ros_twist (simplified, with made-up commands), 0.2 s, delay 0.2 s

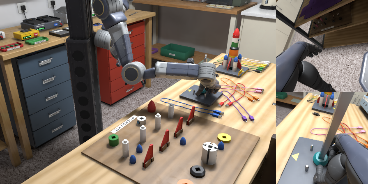R 509 -172 824, -26 34 -90, 67 74 9, 21, tips 17 22 107, 17 71 107, 6 44 67, -10 42 60, -22 41 54. L 124 254 652, 0 0 -100, -100 0 0, 96, tips 15 12 123, 21 -106 124, 4 -106 125, -13 -107 122, -28 -104 102. Base. Camera 361 -1379 1428, -12 88 -45, 99 13 -1

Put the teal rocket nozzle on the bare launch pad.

right_twist: {linear: {x: 0.002, y: 0.000, z: 0.001}, angular: {x: 0.00, y: 0.00, z: 0.00}}
right_gripper: {position: 0.024}
right_thumb: {thumb_x: 0.003, thumb_y: -0.018, thumb_z: 0.001}
right_index: {index_x: -0.001, index_y: 0.022, index_z: 0.003}
right_middle: {middle_x: 0.000, middle_y: 0.000, middle_z: 0.000}
right_ring: {ring_x: 0.000, ring_y: 0.000, ring_z: 0.000}
right_little: {little_x: 0.000, little_y: 0.000, little_z: 0.000}
left_twist: {linear: {x: 0.000, y: 0.000, z: 0.000}, angular: {x: 0.00, y: 0.00, z: 0.00}}
left_gripper: {position: 0.096}
left_thumb: {thumb_x: 0.000, thumb_y: 0.000, thumb_z: 0.000}
left_index: {index_x: 0.000, index_y: 0.000, index_z: 0.000}
left_middle: {middle_x: 0.000, middle_y: 0.000, middle_z: 0.000}
left_ring: {ring_x: 0.000, ring_y: 0.000, ring_z: 0.000}
left_little: {little_x: 0.000, little_y: 0.000, little_z: 0.000}
cmd_vel: {linear: {x: 0.000, y: 0.000}, angular: {z: 0.00}}
